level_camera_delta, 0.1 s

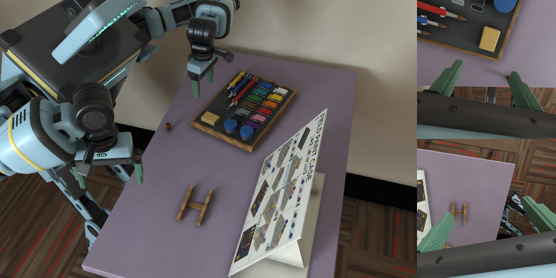R -215 736 600, -1 100 0, -100 -1 -7, 110. L -24 905 1125, 0 100 1, -49 1 -87, 75. Base. Camera 1060, -1 71 70, 100 1 0

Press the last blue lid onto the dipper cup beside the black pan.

done
